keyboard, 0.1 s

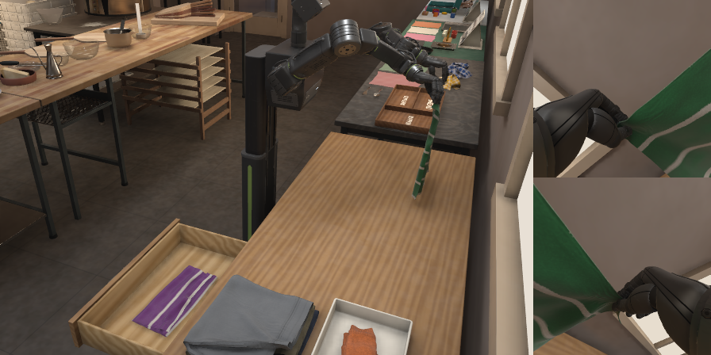R 607 578 1575, 18 82 -55, 75 -47 -46, 0, tips 14 35 106, 19 43 106, 4 40 104, -11 38 102, -23 40 92. L 703 579 1797, 43 88 -19, -81 47 35, 0, tips 13 -31 103, 18 -39 105, 4 -35 104, -10 -39 103, -24 -40 91. Base. Camera 1836, 1 49 87, 100 -1 0

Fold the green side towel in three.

-
